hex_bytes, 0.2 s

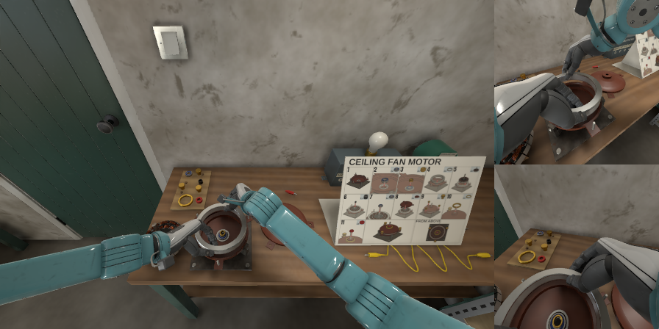R -64 526 367, -56 83 5, 20 7 98, 8, tips 15 34 124, 20 56 125, 5 58 125. L -96 524 228, 60 79 -11, -18 0 -98, 8, tips 14 -33 124, 18 -55 125, 4 -57 125. Base. Head 0 43. Camera 631, 0 68 73, 100 0 0

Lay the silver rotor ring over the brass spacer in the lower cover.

7A381287F80A8147F8FFF8008008008008008008008008007A88028727E17DC7EEFFF800800800800800800800800800800800800800800
